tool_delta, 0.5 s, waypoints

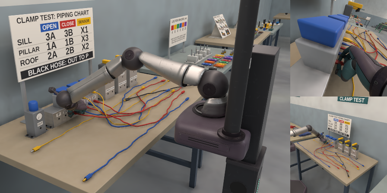R -353 645 1374, -28 89 37, 51 -19 84, 1, tips 15 35 105, 18 58 108, 6 45 62, -10 43 56, -22 42 50. Base. Camera 671, 1 37 93, 100 -2 0

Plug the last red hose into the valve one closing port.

R501500502500500500508t500493501i500506500m500500501r500500501l500500500 B500500500
